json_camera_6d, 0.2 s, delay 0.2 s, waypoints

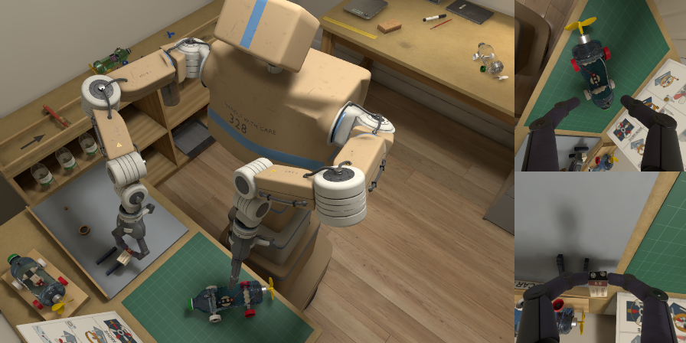R -364 237 1120, -18 80 57, 84 43 -33, 21, tips 0 -22 130, 0 16 131. L -62 262 999, -22 82 53, -4 53 -85, 61, tips 0 39 146, 0 -39 146. Base. Camera 1087, 0 -61 -79
{"right": {"position": [-0.364, 0.237, 1.120], "rotation": [0.513, -0.416, 0.751, 0.839, 0.429, -0.335], "gripper": 0.021, "thumb": [0.000, -0.022, 0.130], "index": [0.000, 0.016, 0.131]}, "left": {"position": [-0.062, 0.262, 0.999], "rotation": [0.975, 0.206, 0.080, -0.042, 0.530, -0.847], "gripper": 0.061, "thumb": [0.000, 0.039, 0.146], "index": [0.000, -0.039, 0.146]}, "base": [0.000, 0.000, 0.000]}

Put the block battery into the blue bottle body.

{"right": {"position": [-0.354, 0.221, 1.096], "rotation": [0.414, -0.478, 0.774, 0.902, 0.327, -0.281], "gripper": 0.006, "thumb": [0.000, -0.009, 0.124], "index": [0.000, -0.005, 0.118]}, "left": {"position": [-0.081, 0.238, 0.985], "rotation": [0.855, 0.468, -0.223, -0.412, 0.352, -0.840], "gripper": 0.052, "thumb": [0.000, 0.037, 0.146], "index": [0.000, -0.035, 0.146]}, "base": [0.000, 0.000, 0.000]}
